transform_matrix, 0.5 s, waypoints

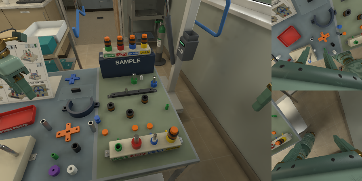R 405 -369 1079, 0 0 -100, -1 -100 0, 110. L 399 366 1082, 0 0 -100, -35 -94 0, 47. Base. Head 5 45. Camera 151 7 1366, 70 6 -71, 9 -100 0
right matrix: 1.000 -0.006 -0.002 0.405 -0.006 -1.000 -0.001 -0.369 -0.002 0.001 -1.000 1.079; gripper: 0.110
left matrix: 0.939 -0.345 -0.004 0.399 -0.345 -0.939 -0.003 0.366 -0.002 0.004 -1.000 1.082; gripper: 0.047
base: 0.000 0.000 0.000
head: 0.086 0.785

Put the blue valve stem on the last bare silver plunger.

left matrix: 0.938 -0.345 -0.003 0.399 -0.345 -0.938 -0.003 0.366 -0.002 0.004 -1.000 1.082
base: 0.004 -0.025 0.177
